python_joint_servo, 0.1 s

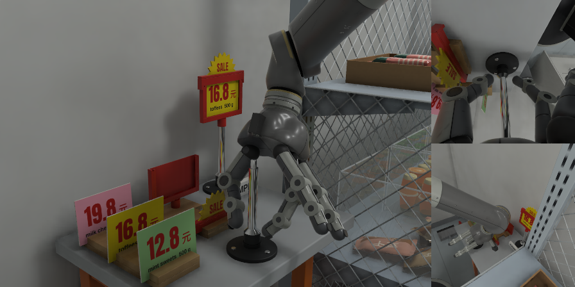R joints -7 19 -38 107 7 96 111, 498 -67 51, -4 50 -87, -100 5 7, 38, tips 0 -32 176, 30 125 157, 0 30 178, -30 124 157. Torso joints 521. Base. Camera 167 504 363, 55 -78 -28, -82 -58 0
arm.servo_j([-0.129, 0.326, -0.658, 1.871, 0.125, 1.669, 1.939])
arm.gripper.move(0.038)
arm.move_thumb(0.000, -0.032, 0.176)
arm.move_index(0.030, 0.125, 0.157)
arm.move_middle(0.000, 0.030, 0.178)
arm.move_ring(-0.030, 0.124, 0.157)
torso.move(0.521)
base.move(0.000, 0.000, 0.000)

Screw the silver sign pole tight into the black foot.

arm.servo_j([-0.059, 0.385, -0.625, 1.861, 0.155, 1.733, 1.799])
arm.gripper.move(0.039)
arm.move_index(0.030, 0.124, 0.158)
arm.move_ring(-0.030, 0.124, 0.158)
